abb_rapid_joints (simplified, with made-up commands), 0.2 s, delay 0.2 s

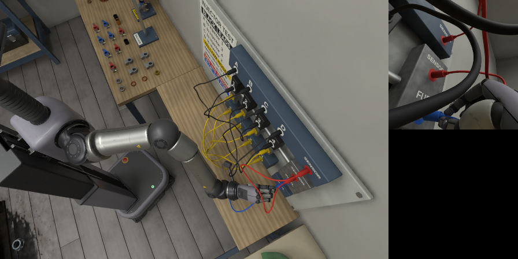R joints 116 40 -46 87 15 82 51, 379 -697 1050, 74 -65 -19, -19 -47 86, 0, tips 13 33 104, 14 47 104, 5 37 60, -8 34 53. Torso joints 777. Base. Camera 174 -617 1819, 24 31 -92, 66 -75 -8
MoveAbsJ [116.5,39.7,-46.0,87.0,14.8,81.6,51.5], v10, fine, tool0;
g_MoveTo 0.0;
Set_thumb [13.1,33.2,103.7];
Set_index [13.6,46.9,104.2];
Set_middle [5.4,36.6,60.2];
Set_ring [-8.3,33.8,53.4];
Set_torso [777.2];
Set_base [0.0,0.0,0.0];

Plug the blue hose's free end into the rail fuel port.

MoveAbsJ [114.9,40.0,-44.0,82.8,15.7,78.7,49.5], v100, fine, tool0;
Set_thumb [16.0,59.5,89.5];
Set_index [18.6,22.2,90.3];
Set_middle [5.5,36.6,56.7];
Set_ring [-8.2,33.8,50.5];
Set_base [-0.2,0.1,-0.1];
